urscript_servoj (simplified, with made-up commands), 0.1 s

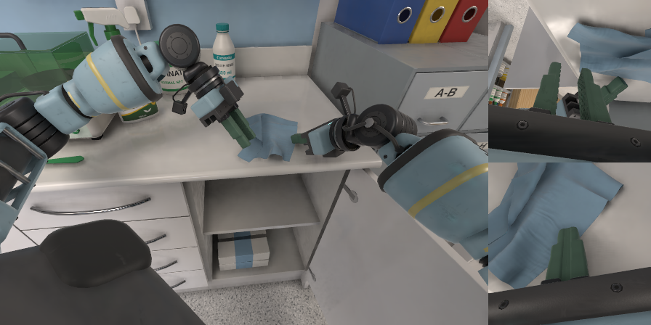R joints 114 -11 -73 44 -84 44 -32, 649 237 886, 21 81 -55, 97 -26 -1, 0. L joints 100 68 -50 104 110 -80 -39, 523 298 928, 18 -60 -78, 96 29 0, 21. Torso joints 296. Head 39 41. Camera 212 53 1205, 59 47 -66, 63 -78 0
right: servoj([1.9869, -0.1974, -1.2813, 0.7717, -1.4584, 0.7762, -0.5612])
right: rq_move(255)
left: servoj([1.7503, 1.1786, -0.8641, 1.8074, 1.9221, -1.3938, -0.6778])
left: rq_move(206)
set_torso([0.296])
set_head([0.6800, 0.7190])

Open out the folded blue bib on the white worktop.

right: servoj([1.9847, -0.2037, -1.2845, 0.7546, -1.4584, 0.7835, -0.5684])
left: servoj([1.7493, 1.1766, -0.8650, 1.8028, 1.9209, -1.3949, -0.6806])
set_head([0.6775, 0.7190])
